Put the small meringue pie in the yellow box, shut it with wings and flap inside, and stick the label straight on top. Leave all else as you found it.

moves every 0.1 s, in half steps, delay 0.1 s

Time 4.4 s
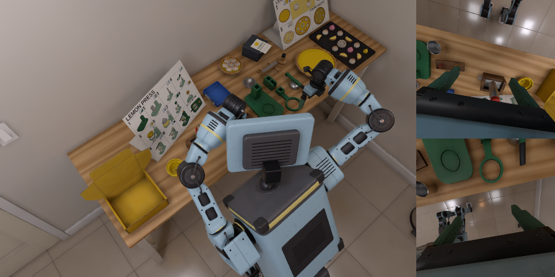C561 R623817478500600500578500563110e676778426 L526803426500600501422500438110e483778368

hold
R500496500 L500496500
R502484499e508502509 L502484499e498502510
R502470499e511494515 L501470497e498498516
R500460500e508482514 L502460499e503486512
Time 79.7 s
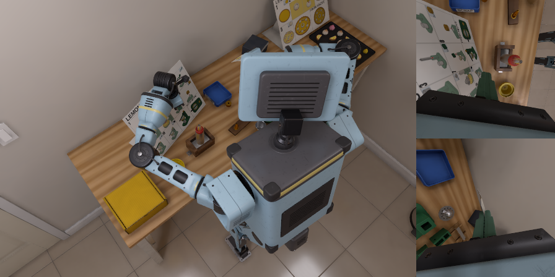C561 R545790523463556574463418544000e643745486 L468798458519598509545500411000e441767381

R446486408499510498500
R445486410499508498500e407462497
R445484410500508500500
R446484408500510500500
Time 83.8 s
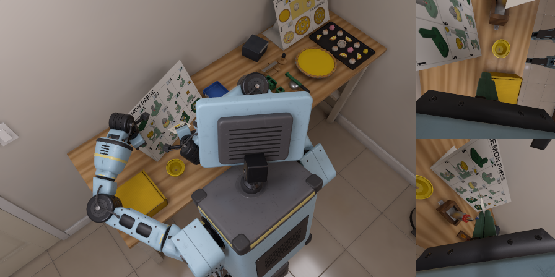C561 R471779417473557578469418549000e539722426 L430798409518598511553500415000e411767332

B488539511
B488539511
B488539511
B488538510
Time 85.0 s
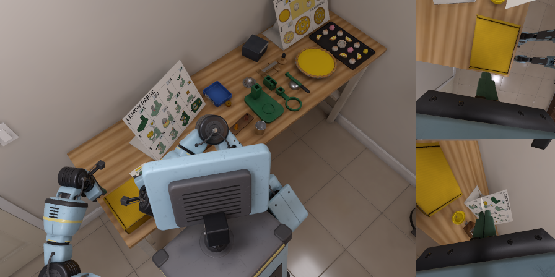C561 R436779368466557575465418546000e503722383 L396798357517598512561500420000e384767278

B493523506
B494520506
B495518505
B495515504
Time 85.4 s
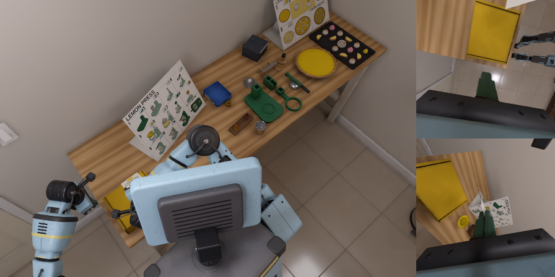C561 R430779358465557575464418545000e496722374 L390798346516598513562500422000e379767266

B496512503
B497509503
B498506502
hold
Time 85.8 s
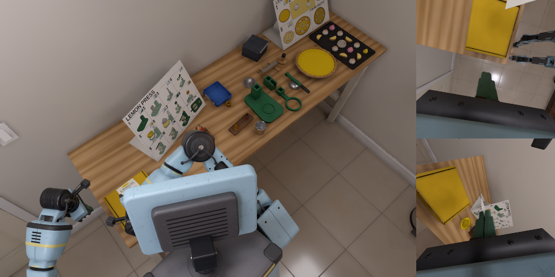C561 R427779353464556574464418545000e492722369 L387798340516598513563500422000e376767259

hold
hold
hold
hold
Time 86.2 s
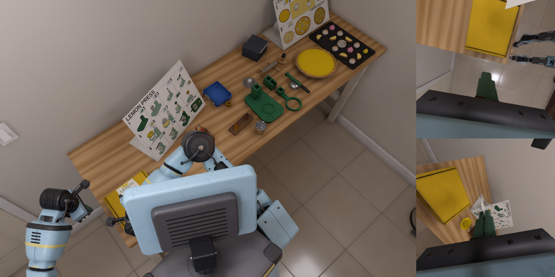C561 R427779353464557574464418545000e492722368 L387798340516598513563500422000e376767259

R498506501 L501502502
R490544513 L505516522497500499500
R483584525 L510532542497500497500
R480602533 L510540552496500495500
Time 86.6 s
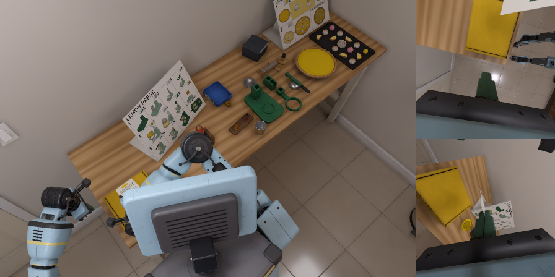C561 R425786354464557574463418545000e491724369 L387800343517598512563498422000e377767261

R477600532e469556505 L510538552496500495500
R480600529e470558502 L514538551494500496500
R481598526500500500500e473560503 L515540550
R484592522e477558502 L520542550497500499500
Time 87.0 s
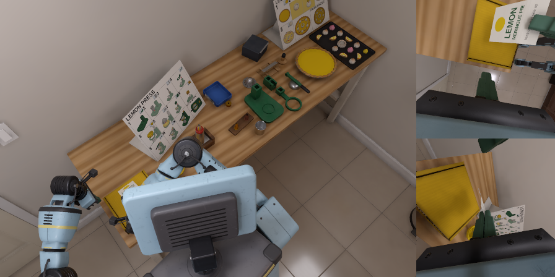C561 R420808361464556574464418545000e484737371 L390809354520598508563493422000e382770273

R489582516e479552498 L528542549497502497500
R498566505 L536542543
R505554496500500500500 L544546535
R508542488 L547546532
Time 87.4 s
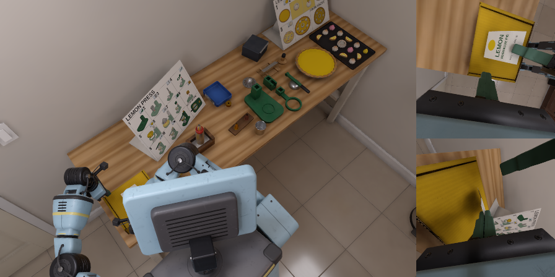C561 R419825364465556575464418545000e479748370 L396818364522597505562490422000e389773284

R510536487 L547544527
R510530487 L544546525
R510528487 L542544521
R509528490 L539546514
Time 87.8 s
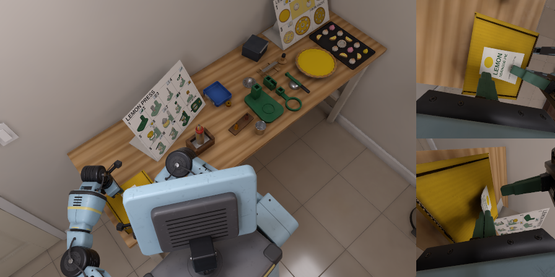C561 R421832361465556575464418545000e477754369 L406828370522597506562491422000e394778289

R508526492 L533546510
R504518494 L522540506
R503510497 L512532503
R501506497 L504526500
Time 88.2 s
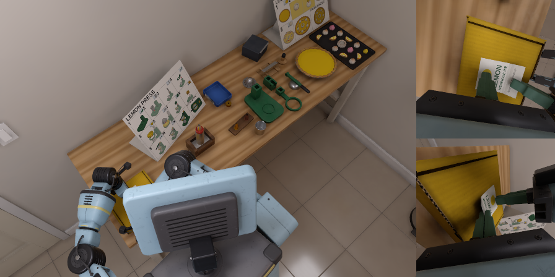C561 R422837360465556575464418544000e476758368 L413837373522597506562491422000e397783292

L502522499
L502520499
hold
hold
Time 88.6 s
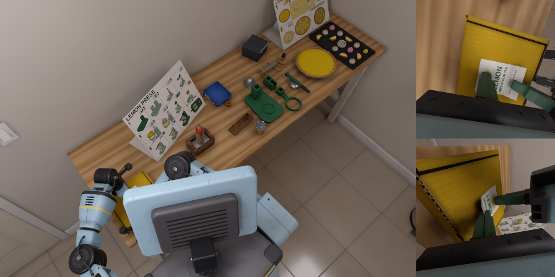C561 R422838360465556575464418544000e476759368 L413839372522597506562491422000e398784292

R498494501498500501512e499490498 L502514499
R497490503498500501515 L502510499
L502508499
R503496497
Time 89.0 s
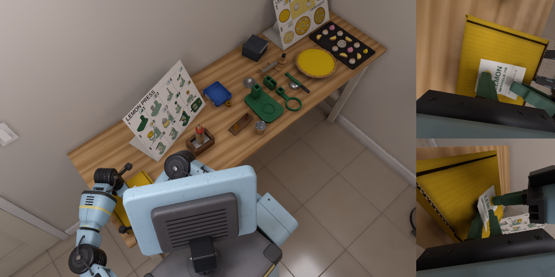C561 R421837360465556575464418545015e476758368 L413839372521597506562491422000e398784292

R512496484
R521496473 L502506499503500501500
R527490466 L502494499507500506500
R534480468497500499503 L506482493513500510500
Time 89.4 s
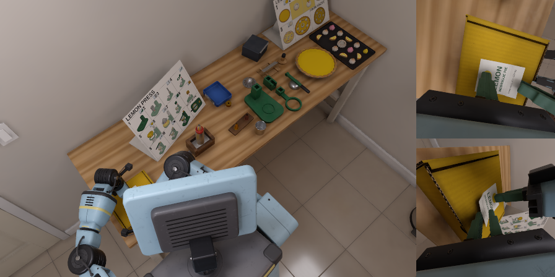C561 R425836356464556575464418545015e475758367 L413839372520598508562493422000e397784291

R545466493489498494500 L518482477
R555458526478494490506e562444567 L530496463
R562456551470494487500e594436590 L523516472500500500500
R566456561466492487504e620442598 L509526490
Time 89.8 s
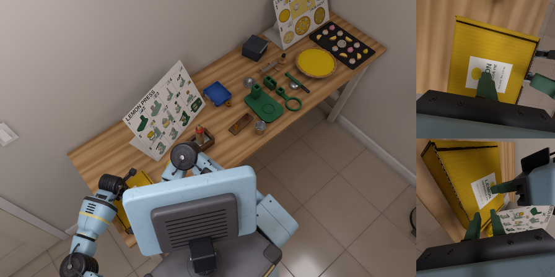C561 R435828357465566567459425552022e481751374 L417837367516598513562500422000e392784285

R567456562465492485500 L502520499
R567454562465492485504 L500508500
R567452562465492485500
R562456556468492486500 L502506499
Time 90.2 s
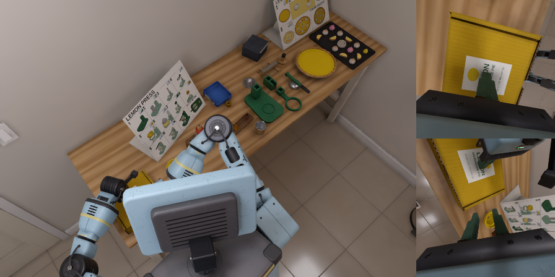C561 R450818370470584545448447566030e510740394 L418839367516598513562500422000e391786284

R537472534480494494500 L502494499
R509490511493498499500 L506482493
L517482475
R497500499 L530496458
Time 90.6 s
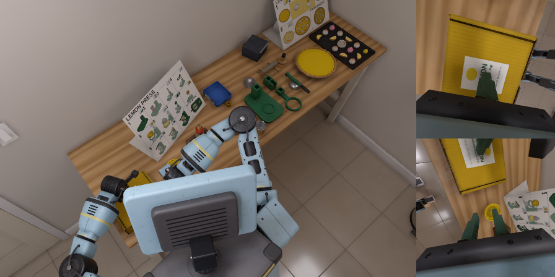C561 R457813376473591532443458571030e531739401 L419837366516598513562500422000e391785284

L525516467
L510526489
L502520499
hold
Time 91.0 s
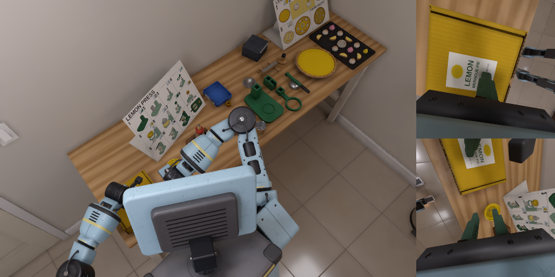C561 R457813376473590533443457571030e531738401 L423839360516598513563500422000e388787280

hold
hold
hold
R499500503
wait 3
L497480499
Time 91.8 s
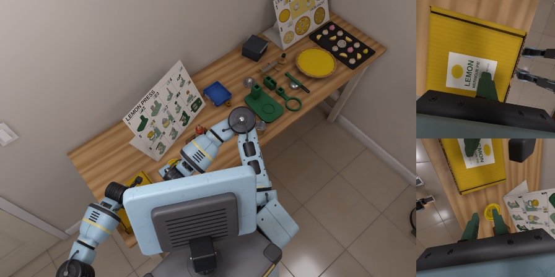C561 R457813376473591533443457571030e531739401 L423839360516598513563500422000e388787280

L494450496500500500514
L479426487
L465420474500500500524
R500502500 L456418465
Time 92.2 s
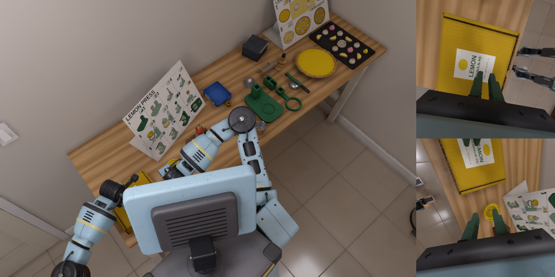C561 R456813377473590533443457571030e531739401 L420828358516598513563500422021e386783278

L451416463499500498517
L449416463
L454422466
L473452479
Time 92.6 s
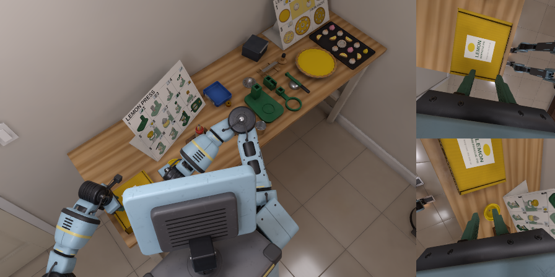C561 R456813377473590533443457571030e531739401 L409809350517598513563500422045e381774270

L490484493
R500500500499500498500
R500500500
hold
